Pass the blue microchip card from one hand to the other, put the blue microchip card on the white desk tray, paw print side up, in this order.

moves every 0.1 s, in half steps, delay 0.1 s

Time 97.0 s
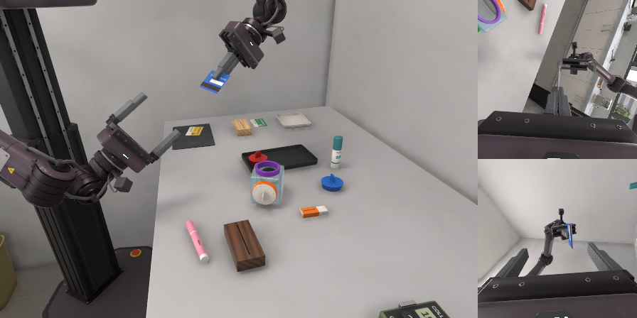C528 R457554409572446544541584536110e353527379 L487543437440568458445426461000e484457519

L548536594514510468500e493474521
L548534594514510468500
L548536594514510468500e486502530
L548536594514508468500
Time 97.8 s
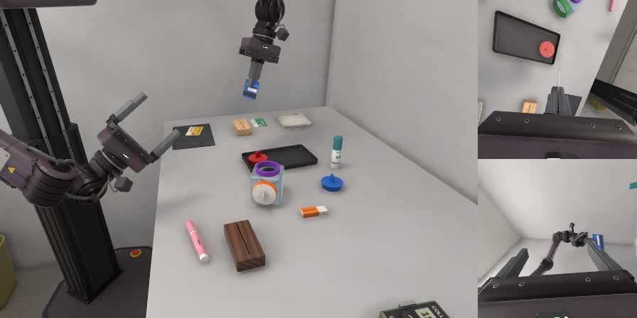C528 R457554409572446544541584536110e353527379 L509559479476595481413470461000e477454535

L550532594514508468500e475514534
L550530594513510466500
L550528594513510466500
L550530592514508468500
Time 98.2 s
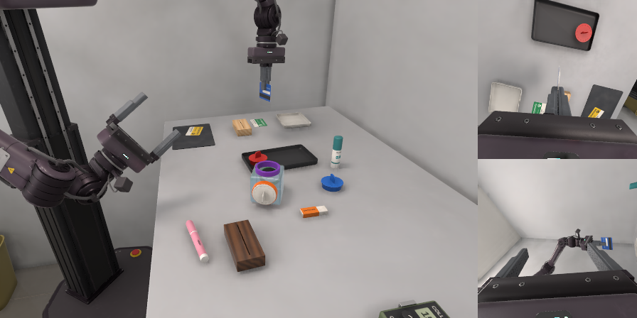C528 R457554409572447544541584536110e353528379 L521567500500600491406496466000e471456543

L550530592514508468500
L552528592513510466500
L550526592513510466500e477522520
L550526592513508466500
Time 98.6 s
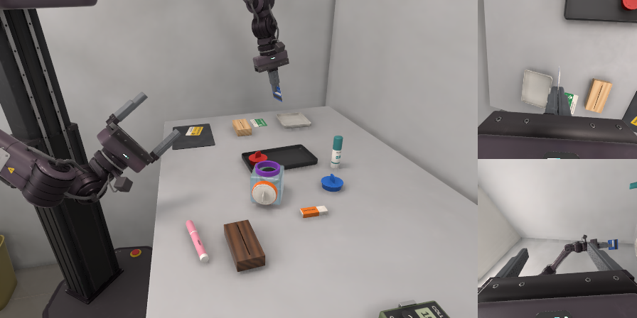C528 R457554409572446544541584536110e353527379 L535574523526596501407526475000e464460550

L550526592513508466500
L546522578510508470500
L538518565508508475500
L525512545507506481500
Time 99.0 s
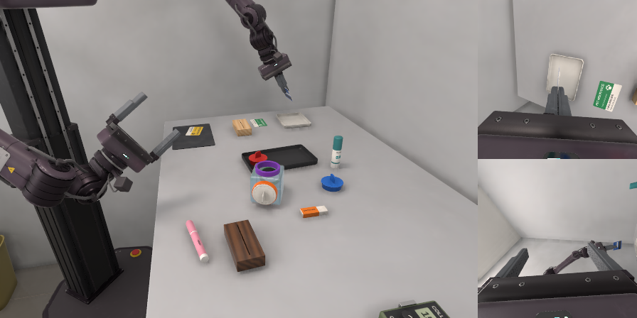C528 R457554409572446544541584536110e353527379 L544580541546589507413546483000e462462551

L514506526504504487500
L506500511
hold
hold
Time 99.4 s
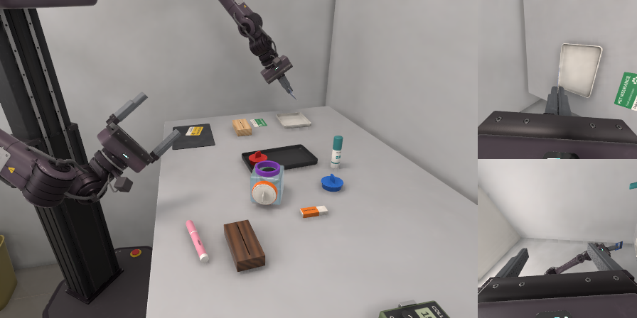C528 R457554409572446544541584536110e353527379 L549582548554584508417555487000e463465550

hold
hold
L501506496
L505516493
L511530490500500498500
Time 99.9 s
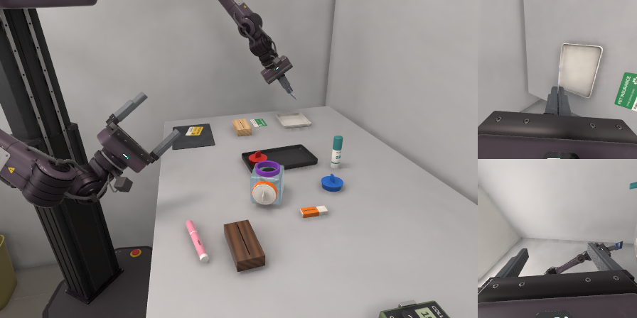C528 R457554409572446544541584536110e353527379 L549582548554584508417555487000e463465550

L515542490
L518552487
L518554487
L513546490
